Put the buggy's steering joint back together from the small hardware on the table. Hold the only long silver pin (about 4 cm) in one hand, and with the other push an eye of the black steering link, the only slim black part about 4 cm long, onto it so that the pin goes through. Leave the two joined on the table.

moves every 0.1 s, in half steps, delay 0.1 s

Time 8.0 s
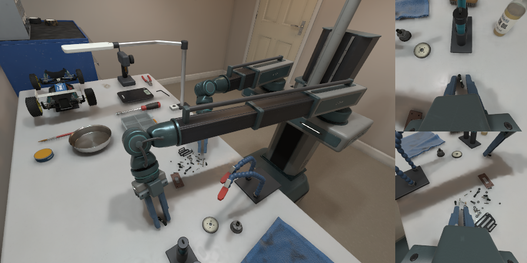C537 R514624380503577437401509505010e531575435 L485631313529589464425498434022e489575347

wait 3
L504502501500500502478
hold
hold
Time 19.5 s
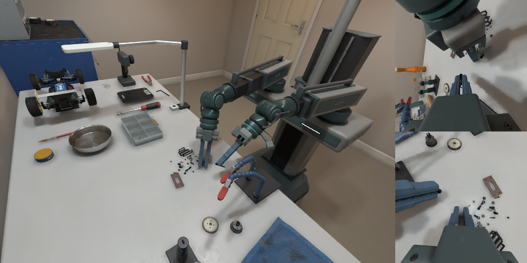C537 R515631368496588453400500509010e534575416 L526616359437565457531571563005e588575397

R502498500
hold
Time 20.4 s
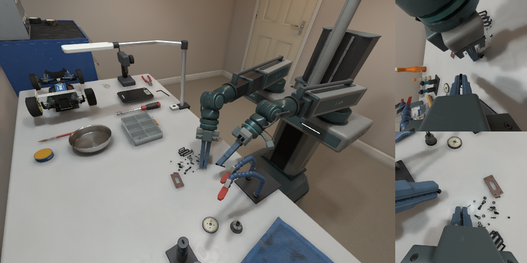C537 R515631368496588453400500509004e534575416 L526616359437565457531571563005e588575397

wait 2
R500496500498500502500
R500492500496500501500
R500490500492500501500
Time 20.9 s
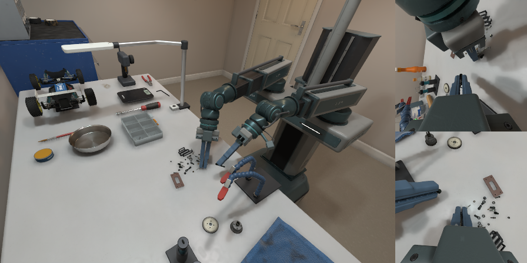C537 R515630367496588452400500509004e534575416 L526616359437565457531571563005e588575397

R500488500492500501500
R500484500490500503500
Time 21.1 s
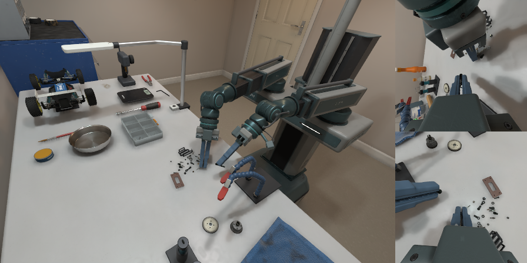C537 R515629367495586450400500509004e534575418 L526616359437565457531571563005e588575397

R500480500486500502500
R498472500479508491500 L500498500502496502500
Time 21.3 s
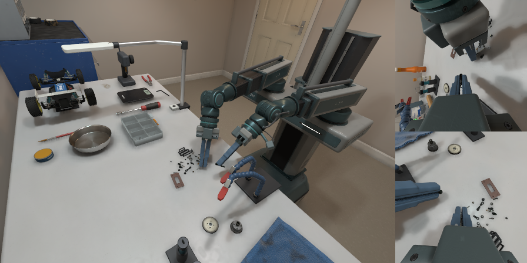C537 R515628367495584445400500509004e535575420 L526616359437565457531571563005e588575397

R490464499473520474500 L498496500507490505500
R482462496474532456500 L494494499514478514500
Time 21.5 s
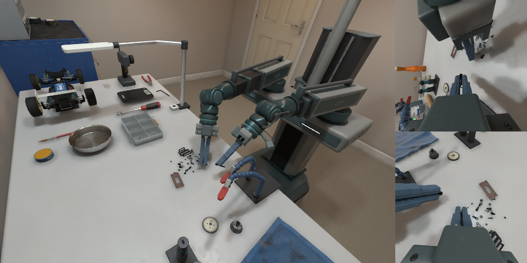C537 R514624367498578438402510516004e533575424 L526616359438565457527570566005e587575397

R477468491480538439500 L488490498525462524500
R473474488490540426500 L484486498534450533500
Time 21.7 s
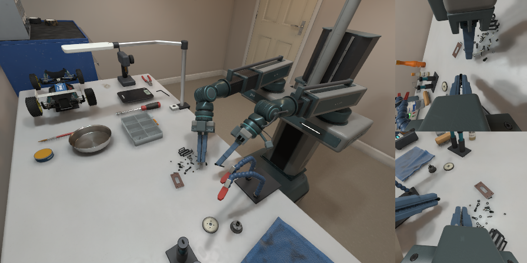C537 R512621366505573432409532528004e526575426 L525615358438564454512565575005e586575398

R471480488501540421500 L480484497539442540500
R473484488509540420500 L480482495542438546500
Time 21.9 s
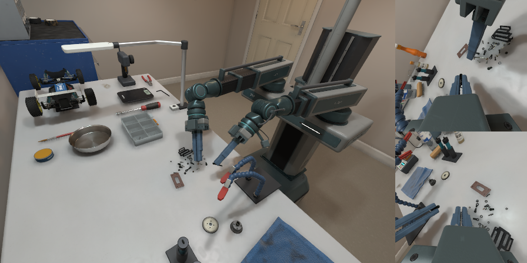C537 R508619364516570430428557540004e517575424 L522614358439562450487554583005e583575400

R474488486517538422500 L478482495542438548500
R474490486525536425500 L480482495542438550500
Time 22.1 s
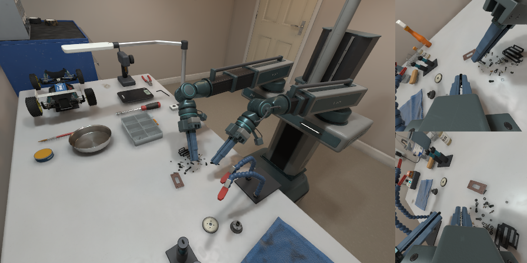C537 R505618363527568432453571553004e508575421 L520613357440559446460536584005e581575401

R472492486531536425500 L478482495541438552500
R476492487534534432500 L480480495541438554500
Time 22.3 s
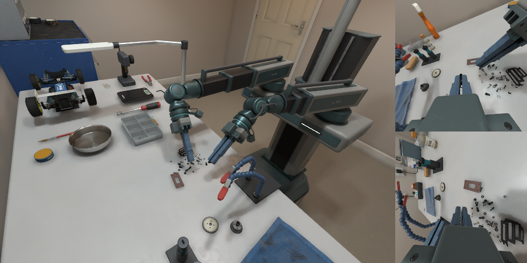C537 R502617361537567435482573566004e499575417 L517611357442557441437514576005e577575403

R478494487535530440500 L480480495541440556500
R483494492531524454500 L480480495538442558500
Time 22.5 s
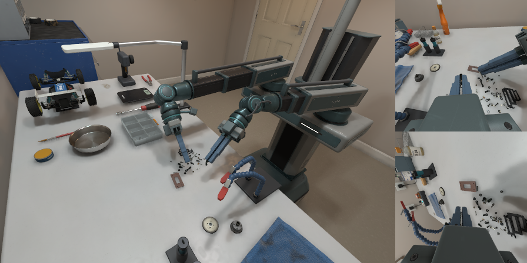C537 R500617360545566440505565576004e492575413 L515609356444554437421489560005e574575404

R489496494522516471500 L478480495538442560500
R494496497512508486500 L478480495536444562500
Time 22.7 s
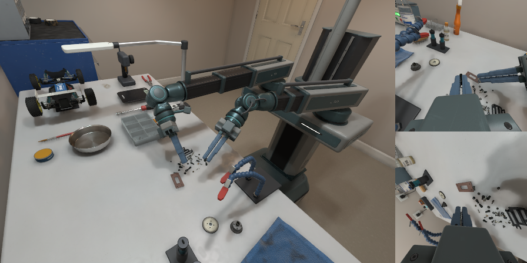C537 R498617359549566443518557581004e487575410 L513608356447551433416464539004e570575406

L478480495536444563500
L480482495532448561500
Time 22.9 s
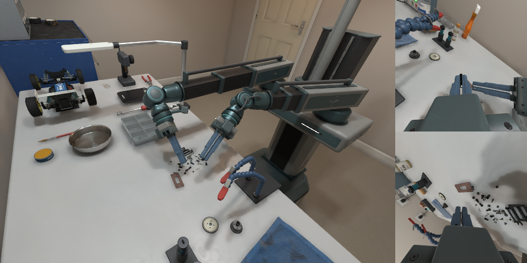C537 R498617359550566444520554581004e486575409 L510606355449548429421441516004e566575407

L482484496529456554500
L488486498522466543500
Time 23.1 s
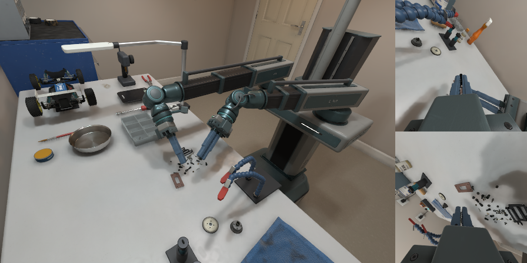C537 R498617359550566444520555581004e486575410 L508604354452546425434425496004e563575408

L492488499514476530500
L496492499508486517500
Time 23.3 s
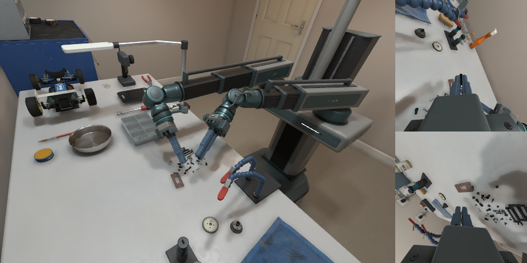C537 R498617359550566444520555581004e487575410 L507604354454545424444418486004e560575409

hold
hold
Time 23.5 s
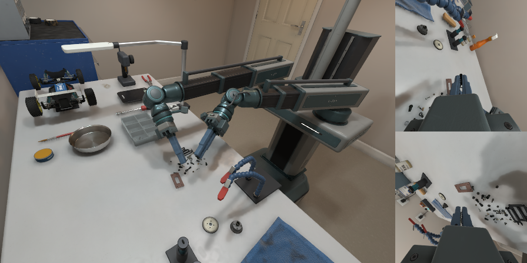C537 R498617359550566444520555581004e487575410 L507603354454545423447417484004e560575409

L501498506
L500502512502500498500
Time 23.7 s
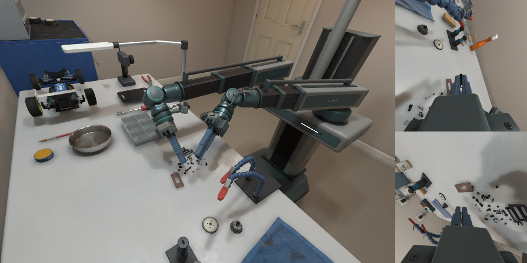C537 R498617359550566444520555581004e487575410 L507603354454545423446417484004e560575409

L501506518504500499500
L501508522505502497500
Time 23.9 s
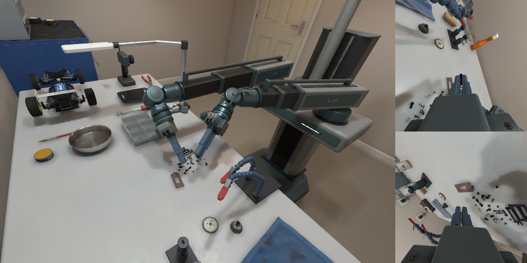C537 R498617359550566444520555581004e487575410 L507604356455546424446418482004e560575410

L499506522505502497500
L500504516
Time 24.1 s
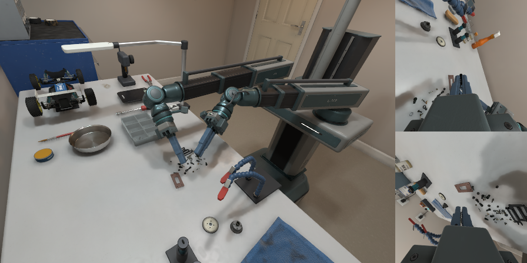C537 R498617359550566444520555581004e487575410 L506605359455548425445419482004e559575412

L499504506504500499500
L498504500
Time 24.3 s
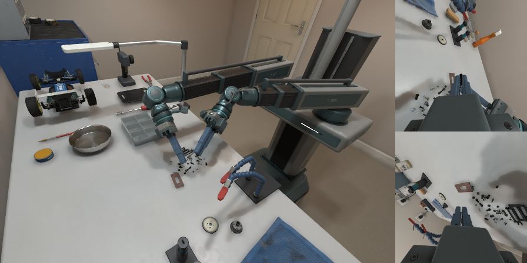C537 R498617359550566444520555581004e487575410 L506606359455549425444419481004e559575412

hold
hold
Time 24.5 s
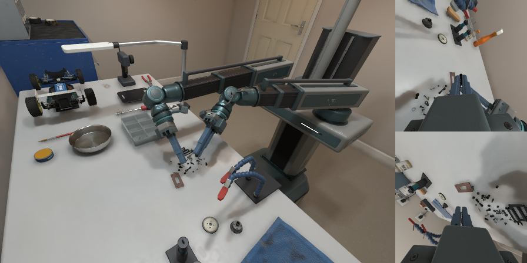C537 R498617359550566444520555581004e487575410 L506607359455550426444420480004e559575411

L502498500500500500500
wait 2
L502498500500500500500
L500500500
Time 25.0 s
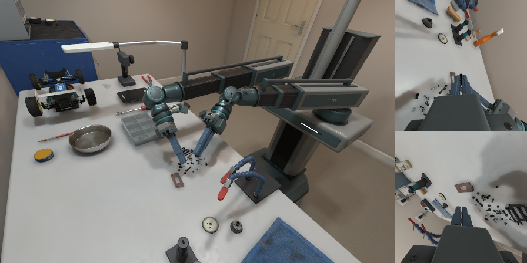C537 R498617359550566444520555581004e487575410 L506607359455550426444420480004e559575411

L498502500502500498500
L498504498502500498500
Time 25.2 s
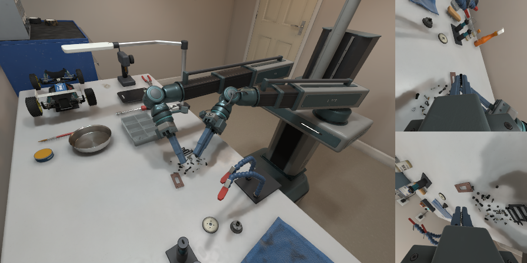C537 R498617359550566444520555581004e487575410 L506607359455551426443420479004e558575411

L498502498502500498500
L496502497502500498500
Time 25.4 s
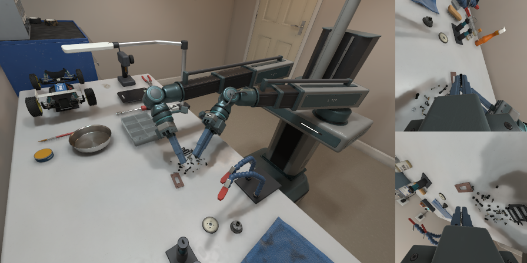C537 R498617359550566444520555581004e487575410 L505608359456552427443421479004e558575410

L496504497504500499500
L496504497
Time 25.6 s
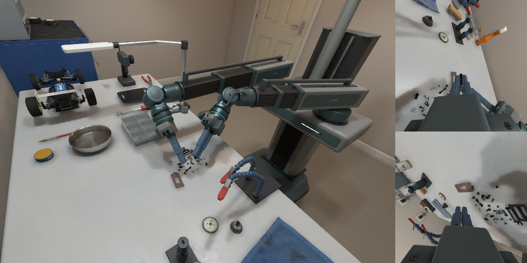C537 R498617359550566444520555581004e487575410 L505609358456553427442422477004e557575410

L496504497502500498500
L496504497502500498500
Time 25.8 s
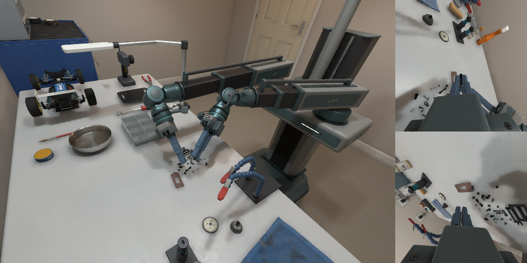C537 R498617359550566444520555581004e487575410 L504609358457554428442422477004e556575409

L494506497504500499500
L494506497505500497500
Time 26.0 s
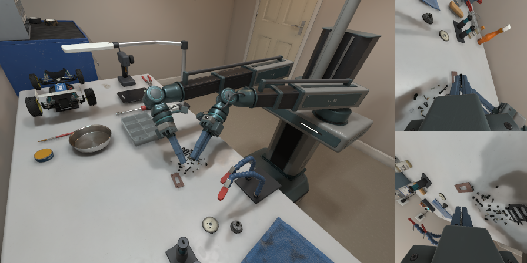C537 R498617359550566444520555581004e487575410 L503610357457556429441423475004e555575408

L494506497505500497500
L496504497
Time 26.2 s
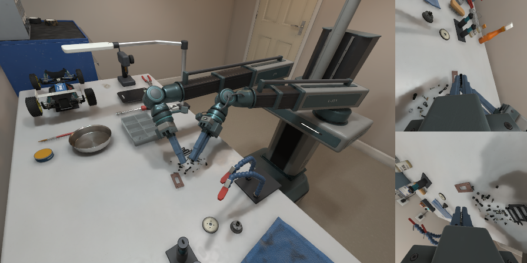C537 R498617359550566444520555581004e487575410 L503611357458557430440424474004e554575408

L498502498502500498500
hold
